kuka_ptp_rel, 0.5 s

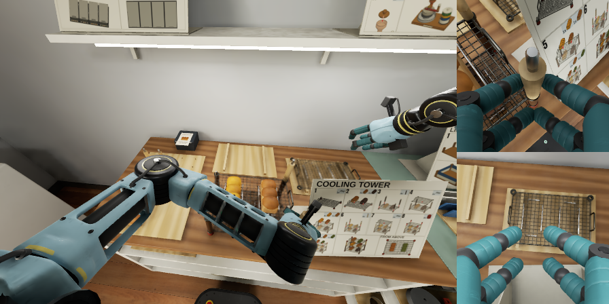R joints 126 74 -118 101 -92 65 -67, 562 -384 1189, 53 4 -85, 8 -100 0, 20, tips 18 -18 131, 19 18 131, -19 18 131, -19 -18 131. L joints 73 -3 -96 115 -148 84 -11, 327 -178 1052, 51 -41 -76, -64 -77 -2, 14, tips 19 15 131, 19 -16 131, -19 -5 128, -19 8 128. Torso joints 810. Base. Head 6 44. Camera 135 6 1515, 71 8 -70, 10 -99 0

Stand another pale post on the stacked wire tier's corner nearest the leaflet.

R: PTP_REL {A1 -0.02, A2 -0.02, A3 0.00, A4 -0.06, A5 0.02, A6 -0.02, A7 -0.04}
R: GRIP(20.3)
L: PTP_REL {A1 -0.16, A2 -0.07, A3 -0.32, A4 -0.24, A5 -0.27, A6 -0.25, A7 0.11}
L: GRIP(16.1)
L: SET_thumb({thumb_x 0.0, thumb_y 10.9, thumb_z 3.2})
L: SET_index({index_x 0.0, index_y -19.0, index_z 7.0})
L: SET_middle({middle_x 0.0, middle_y -7.6, middle_z 2.9})
L: SET_ring({ring_x 0.0, ring_y 7.8, ring_z 2.9})
